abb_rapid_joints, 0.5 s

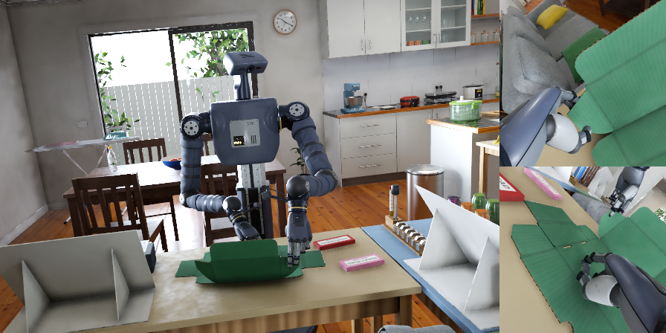R joints -4 12 -42 109 -7 -51 19, 403 16 -3, 17 11 -98, 86 47 20, 0, tips 33 78 94, 29 110 121, 5 41 64, -10 37 59, -22 38 55. L joints 39 16 -31 77 25 -78 31, 635 142 93, -16 -14 -98, -99 -2 17, 32, tips 16 -37 121, 23 -90 127, 6 -78 124, -10 -42 60, -21 -40 54. Torso joints 751. Base. Camera 1851 113 659, -98 -6 -21, -4 99 -9
T_ROB_R: MoveAbsJ [-3.8,12.2,-42.1,108.6,-7.5,-50.5,19.4], vmax, fine, tool0;
T_ROB_R: g_MoveTo 0.0;
T_ROB_R: Set_thumb [32.9,77.7,94.4];
T_ROB_R: Set_index [28.9,109.7,121.4];
T_ROB_R: Set_middle [5.4,40.6,64.3];
T_ROB_R: Set_ring [-10.1,37.5,58.6];
T_ROB_R: Set_little [-21.9,37.7,54.8];
T_ROB_L: MoveAbsJ [39.4,16.1,-31.2,77.4,25.2,-77.5,30.6], vmax, fine, tool0;
T_ROB_L: g_MoveTo 32.2;
T_ROB_L: Set_thumb [15.9,-36.6,121.0];
T_ROB_L: Set_index [22.9,-89.6,126.7];
T_ROB_L: Set_middle [6.2,-77.8,124.4];
T_ROB_L: Set_ring [-9.5,-41.7,60.1];
T_ROB_L: Set_little [-21.2,-40.4,54.5];
Set_torso [750.6];
Set_base [0.0,0.0,0.0];

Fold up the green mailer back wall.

T_ROB_R: MoveAbsJ [-3.0,11.8,-42.5,107.0,-6.7,-53.2,18.7], vmax, fine, tool0;
T_ROB_R: Set_thumb [32.9,77.7,94.3];
T_ROB_R: Set_index [26.9,87.2,126.7];
T_ROB_R: Set_middle [5.4,40.4,65.1];
T_ROB_R: Set_ring [-10.2,37.5,58.3];
T_ROB_R: Set_little [-22.1,37.1,55.5];
T_ROB_L: MoveAbsJ [39.5,16.0,-31.2,77.0,25.3,-77.4,30.4], vmax, fine, tool0;
T_ROB_L: g_MoveTo 7.3;
T_ROB_L: Set_thumb [16.8,-50.4,117.3];
T_ROB_L: Set_index [22.8,-76.1,125.1];
T_ROB_L: Set_middle [6.2,-65.0,121.9];
T_ROB_L: Set_ring [-10.2,-42.6,58.4];
T_ROB_L: Set_little [-21.4,-40.5,52.9];
